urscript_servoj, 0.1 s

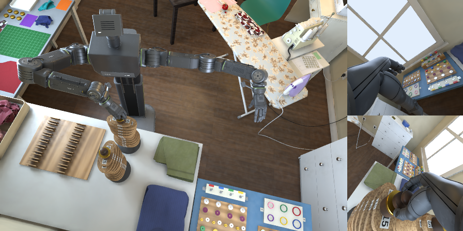R joints 125 28 -107 119 99 -45 31, 405 44 499, 0 -2 -100, 48 88 -1, 40, tips 13 13 105, 20 65 105, 5 66 105, -8 34 54, -18 33 49. L joints 142 85 -110 36 106 -73 -48, 400 755 561, 30 3 -95, -95 -9 -30, 81, tips 13 10 103, 18 -89 104, 3 -90 105, -11 -90 102, -24 -88 86. Torso joints 911. Base. Camera 896 247 1569, -42 7 -90, 0 100 8
servoj([2.1897, 0.4831, -1.8597, 2.0702, 1.7349, -0.7780, 0.5478]) # right
rq_move(128) # right
set_thumb([0.013, 0.013, 0.105]) # right
set_index([0.020, 0.065, 0.105]) # right
set_middle([0.005, 0.066, 0.105]) # right
set_ring([-0.008, 0.034, 0.054]) # right
set_little([-0.018, 0.033, 0.049]) # right
servoj([2.4721, 1.4800, -1.9259, 0.6239, 1.8571, -1.2779, -0.8311]) # left
rq_move(0) # left
set_thumb([0.013, 0.010, 0.103]) # left
set_index([0.018, -0.089, 0.104]) # left
set_middle([0.003, -0.090, 0.105]) # left
set_ring([-0.011, -0.090, 0.102]) # left
set_little([-0.024, -0.088, 0.086]) # left
set_torso([0.911])
set_base([0.000, 0.000, 0.0000])

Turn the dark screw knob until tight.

servoj([1.9414, 0.5120, -1.6603, 1.9045, 2.0559, -0.9212, -0.2607]) # right
rq_move(157) # right
set_thumb([0.013, 0.018, 0.105]) # right
set_index([0.020, 0.061, 0.105]) # right
set_middle([0.005, 0.061, 0.105]) # right
set_ring([-0.009, 0.034, 0.055]) # right
set_little([-0.018, 0.033, 0.050]) # right
servoj([2.4701, 1.4784, -1.9265, 0.6193, 1.8602, -1.2771, -0.8345]) # left
set_base([0.000, 0.000, 0.0002])
